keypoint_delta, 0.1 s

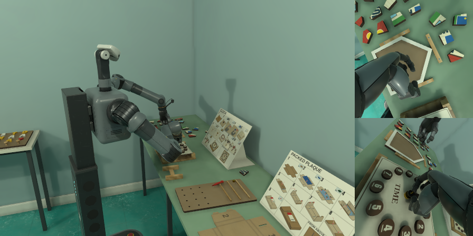R -21 779 1682, 7 100 3, 5 -3 100, 1, tips 17 33 107, 25 56 109, 6 45 64, -14 43 56. L -73 722 1951, 41 71 -58, 27 -70 -66, 14, tips 17 -25 107, 26 -68 109, 6 -44 74, -13 -40 67. Base. Camera 830, -1 32 95, 100 2 0

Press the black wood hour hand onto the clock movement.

R500500500500500496500500505t500498500i500502500m500500500r500500500 L500500500499503503501497497t500500500i500501500m500500500r500500500 B500500500
